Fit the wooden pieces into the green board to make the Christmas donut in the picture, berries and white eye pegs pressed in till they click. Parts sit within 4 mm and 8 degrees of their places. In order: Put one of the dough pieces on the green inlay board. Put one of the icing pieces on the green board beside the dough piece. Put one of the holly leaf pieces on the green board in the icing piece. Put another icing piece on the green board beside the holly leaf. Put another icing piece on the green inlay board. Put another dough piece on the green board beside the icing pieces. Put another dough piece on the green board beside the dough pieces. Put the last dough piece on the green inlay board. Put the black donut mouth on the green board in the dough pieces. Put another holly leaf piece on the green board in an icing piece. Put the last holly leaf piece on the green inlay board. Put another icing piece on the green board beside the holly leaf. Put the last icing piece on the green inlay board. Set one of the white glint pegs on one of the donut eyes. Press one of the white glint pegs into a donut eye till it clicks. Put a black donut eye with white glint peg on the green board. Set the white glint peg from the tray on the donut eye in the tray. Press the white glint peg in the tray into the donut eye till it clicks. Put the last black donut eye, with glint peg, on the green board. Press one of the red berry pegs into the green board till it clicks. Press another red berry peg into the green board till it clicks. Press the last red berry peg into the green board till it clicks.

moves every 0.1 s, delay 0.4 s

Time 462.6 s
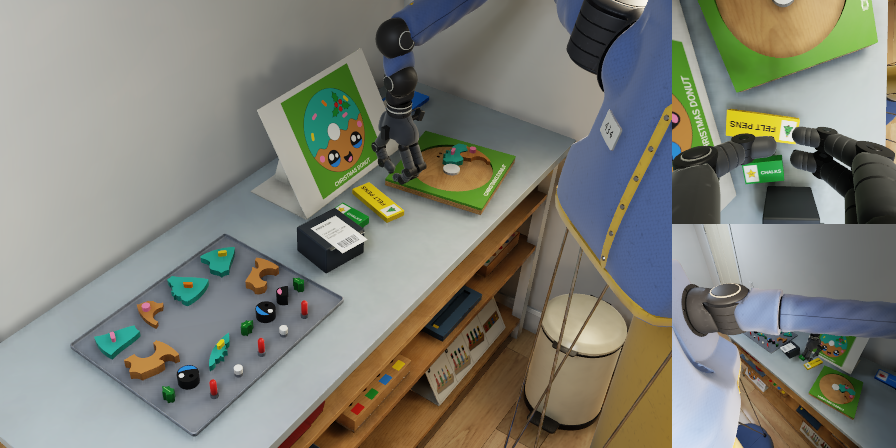C539 R534792655502600499564499423016t500480659i515518660m485519660e605667720

R463498449e429488471
R462498448
R460498447
R462499447
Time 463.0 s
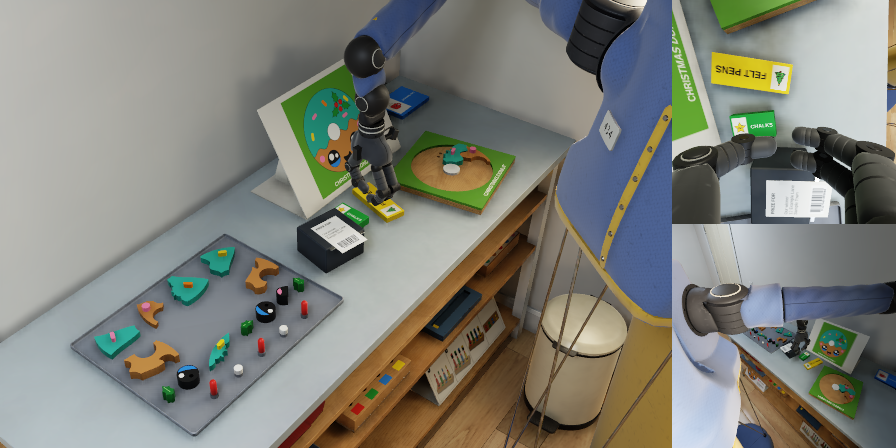C539 R517792634502600499564498423016t500480659i515518660m485519660e571661711

R461498447500500501500e442494457
R462498448e446495455
R461497447e451495455
R462498447
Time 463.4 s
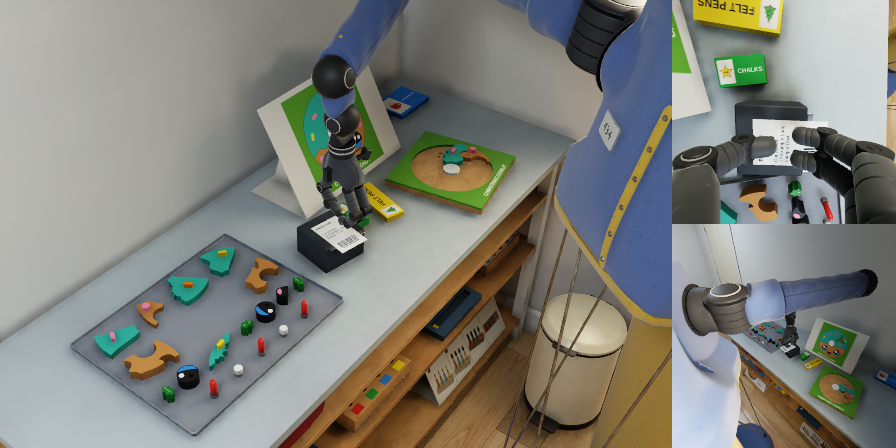C539 R500792612502600499564498423016t500480659i515518660m485519660e542657695

R461498448
R461500448
R460501447e463501449
R463505448
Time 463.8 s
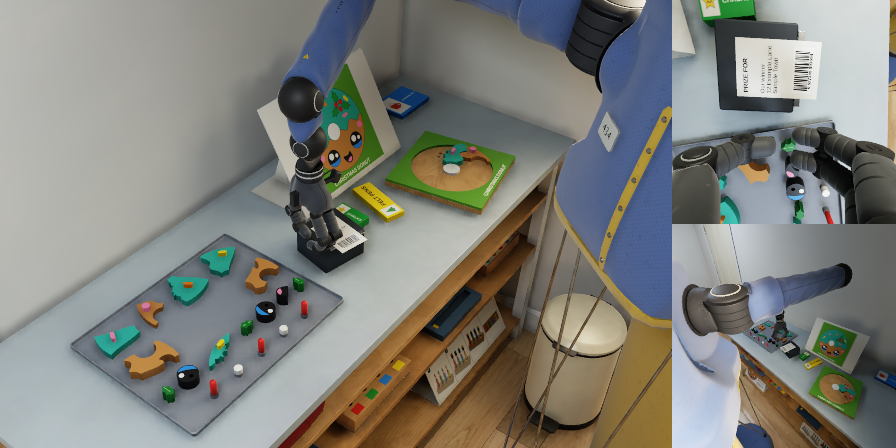C539 R483792590501600500564499423016t500480659i515518660m485519660e519655674

R466508453
R471512460
R478516470
R485517480500500502500
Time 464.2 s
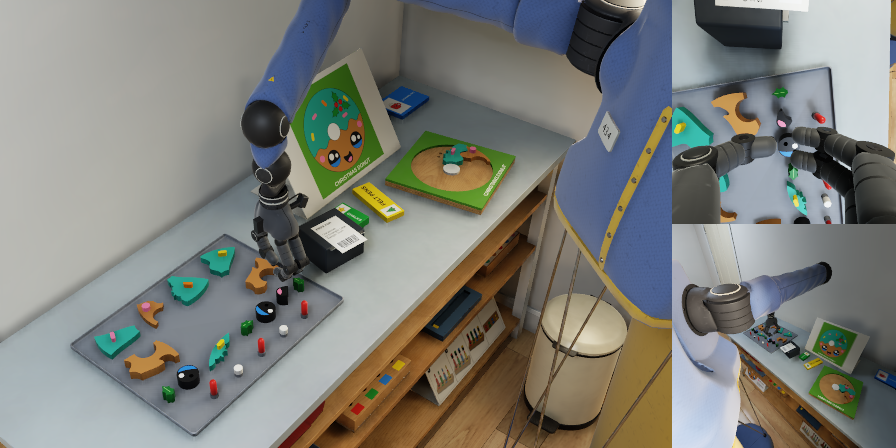C539 R466793569502600499564498423016t500480659i515518660m485519660e503655652

R493516489e493510484
R498511496
R501505498
hold
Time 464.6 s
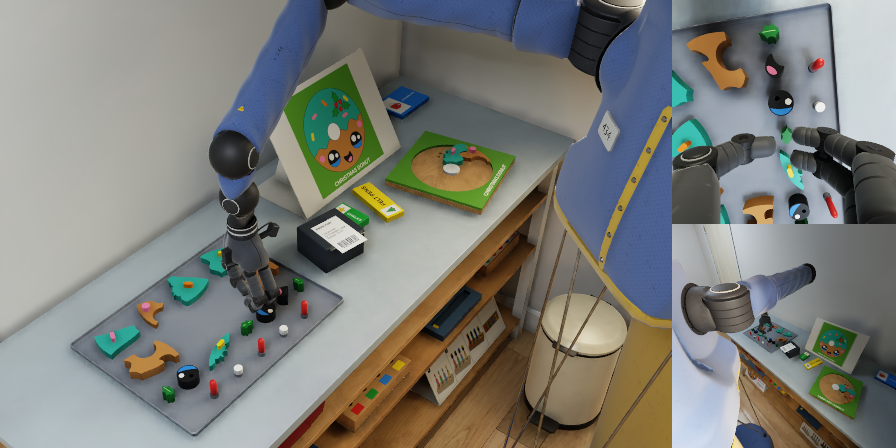C539 R454799553502600500564499423016t500480659i515518660m485519660e495661637

hold
hold
hold
hold
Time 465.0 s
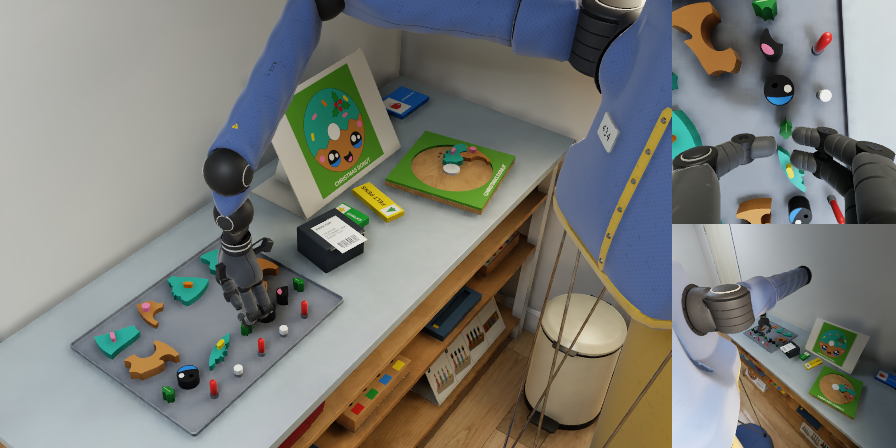C539 R453804551501600500564499423016t500480659i515518660m485519660e494662635

R503498500
hold
hold
hold
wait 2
